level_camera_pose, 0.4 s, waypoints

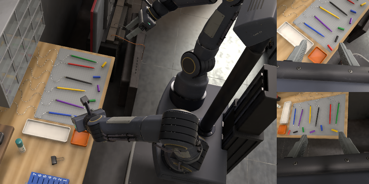R 99 1132 1016, -68 69 -22, -1 30 95, 70. L -67 1172 616, -30 74 60, 90 2 43, 71. Camera 1373, 10 84 53, 99 -12 0
R525783504432569478499530595070 L483793404470574560590502543071

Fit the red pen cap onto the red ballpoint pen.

R506800499439577480500524597051 L490802408455580540571505570051
